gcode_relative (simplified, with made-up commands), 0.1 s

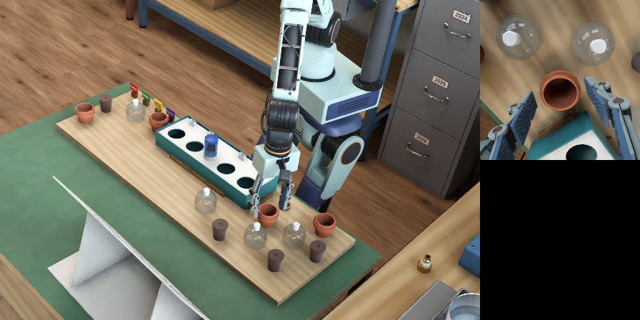R 418 367 82, 0 0 -100, 99 -11 0, 70. Base. Camera 1220 1326 1230, -46 -63 -63, -84 53 9

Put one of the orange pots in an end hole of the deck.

G91 G1 X-0.4 Y-0.5 Z-1.0
